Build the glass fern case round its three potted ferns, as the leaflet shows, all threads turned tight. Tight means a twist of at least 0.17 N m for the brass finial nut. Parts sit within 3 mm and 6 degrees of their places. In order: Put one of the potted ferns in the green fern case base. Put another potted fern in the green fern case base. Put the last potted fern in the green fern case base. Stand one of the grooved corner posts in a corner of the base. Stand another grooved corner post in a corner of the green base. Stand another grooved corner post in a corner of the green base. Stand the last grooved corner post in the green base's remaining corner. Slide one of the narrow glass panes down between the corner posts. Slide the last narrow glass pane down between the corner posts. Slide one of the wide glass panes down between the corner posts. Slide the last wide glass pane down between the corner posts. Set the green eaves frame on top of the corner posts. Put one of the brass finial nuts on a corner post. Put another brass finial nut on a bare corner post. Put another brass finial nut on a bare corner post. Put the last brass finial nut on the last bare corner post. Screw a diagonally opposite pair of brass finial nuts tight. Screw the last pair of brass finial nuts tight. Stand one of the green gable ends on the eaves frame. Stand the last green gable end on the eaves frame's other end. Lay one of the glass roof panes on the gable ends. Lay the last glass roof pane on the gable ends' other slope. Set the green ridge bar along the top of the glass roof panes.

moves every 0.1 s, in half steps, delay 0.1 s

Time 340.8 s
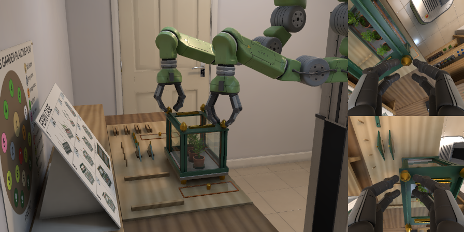C516 R496583569504600492592499540028t518478646i518522646m482521647r482479646e561536609 L540584523498600492598500479027t518521647i518478646m482479646r482521647e614544541

R514498512500390500500e496498498 L517498503500390500500e492490499
R512498514500390500500e495498496 L518498504500390500500e494490499
R510498515500390500500e495500496 L517500507500390500500e494490499
R509498516500390500500e494500495 L515500511500390500500e494490499
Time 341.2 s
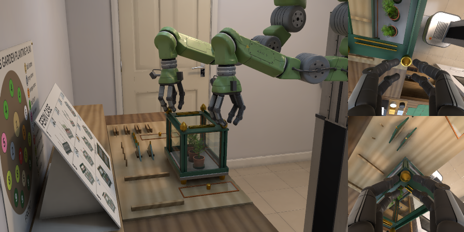C516 R498583572508600498532500595028t518478646i518522646m482521647r482479646e561536608 L543584524505600493582500558027t518521647i518478646m482479646r482521647e614542541

R504498517500390500500e495498496 L514498512500390500500e493492497
R500498517500390500500e496498498 L510498515500390500500e495492496
R500498517499396498500e496500498 L508500514500396500500e496490498
R498498514500412500500e496502498 L505500514500412500500e498494497
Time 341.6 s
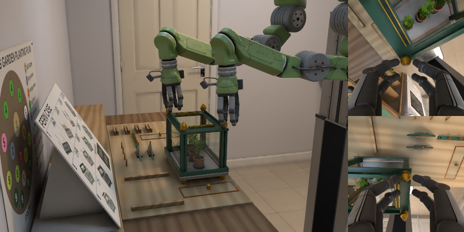C516 R498583575508600504454500589028t518478646i518522646m482521647r482479646e560537608 L545584527509600498514500599027t518521647i518478646m482479646r482521647e614540541

R497500510500436500500 L504500512501436502500e499496498
R501500504500466500500 L502500506500466500500
R502498503
hold
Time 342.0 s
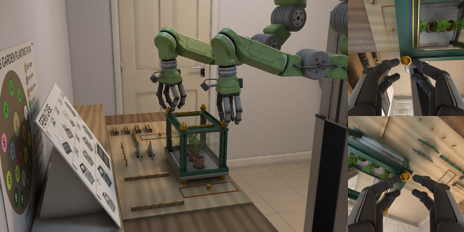C516 R497584576506600506429500571028t518478646i518522646m482521647r482479646e561536608 L545584528509600501484500599027t518521647i518478646m482479646r482521647e614539540

hold
Re501448502
hold
Rt500503500i500497500m500496500r500504500 Lt500496500i500504500m500503500r500496500
R504500502t500509500i500491500m500495500r500509500 L503500500t500491500i500509500m500508500r500495500
R504502502500502500500t500510500i500489500m500495500r500505500 L503502500t500495500i500510500m500510500r500495500
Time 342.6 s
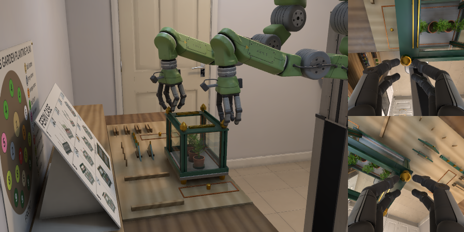C516 R497584576506600506430500571021t518482646i518519646m482518647r482482647e561536608 L545584528509600501484500599020t518517647i518481647m482481646r482518647e614539540

Rt500504500i500495500m500495500r500505500 L503502500501502502500t500499500i500499500m500504500r500495500
R503500500500504500500t500498500i500501500m500495500r500504500e499488498 L503504500500504500500t500500499m500504500r500495500
R503502500500508500500t500504499i500494498m500497499r500503499e500486500 L503504500500508500500t500495499i500507498m500503499r500496499
R504502502500516500500t500508497i500488496m500493497r500507497e500490500 L502502499500516500500t500492498i500513496m500508497r500493497
